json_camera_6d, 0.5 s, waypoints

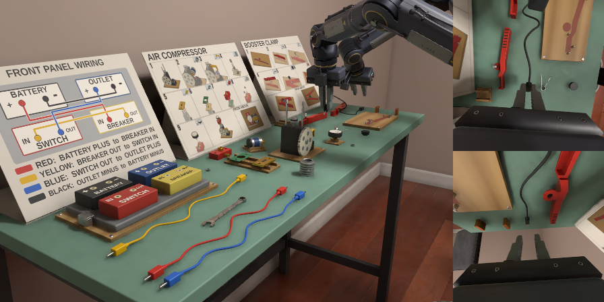R 496 -220 1664, 38 50 78, -84 -16 51, 25. L 320 -149 1434, 12 88 45, 80 19 -58, 11. Base. Camera 374, 0 -95 -30
{"right": {"position": [0.496, -0.220, 1.664], "rotation": [-0.384, 0.851, -0.359, -0.843, -0.163, 0.513], "gripper": 0.025}, "left": {"position": [0.320, -0.149, 1.434], "rotation": [0.594, -0.427, 0.682, 0.796, 0.186, -0.577], "gripper": 0.011}, "base": [0.000, 0.000, 0.000]}

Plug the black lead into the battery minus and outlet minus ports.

{"right": {"position": [0.513, -0.171, 1.706], "rotation": [-0.407, 0.850, -0.335, -0.815, -0.172, 0.554], "gripper": 0.025}, "left": {"position": [0.320, -0.149, 1.433], "rotation": [0.594, -0.427, 0.682, 0.795, 0.186, -0.577], "gripper": 0.000}, "base": [0.000, 0.000, 0.000]}
